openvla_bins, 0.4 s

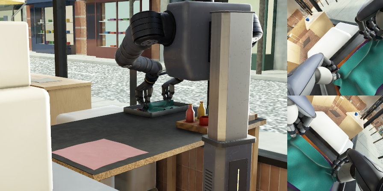R 136 25 2165, -2 98 18, -81 -12 57, 0, tips 16 41 123, 21 55 125, 4 55 125, -13 50 122, -27 52 109. L 16 43 2047, 2 99 15, 56 11 -82, 0, tips 16 -40 125, 22 -54 126, 3 -48 126, -13 -47 121, -28 -49 109. Base. Camera 430, 0 -99 -17

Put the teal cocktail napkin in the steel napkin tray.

120 133 136 128 128 128 0 128 128 128 128 128 128 128 128 128 128 128 128 128 128 128 119 133 137 128 128 128 0 128 128 128 128 128 128 128 128 128 128 128 128 128 128 128 128 128 128
